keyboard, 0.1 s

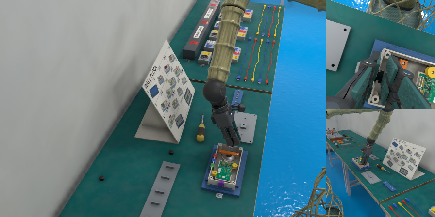R 281 1029 1231, 38 92 -11, -28 0 -96, 13. Base. Camera 1105, 0 58 81, 100 0 0

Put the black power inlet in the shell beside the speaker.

> f1 x13
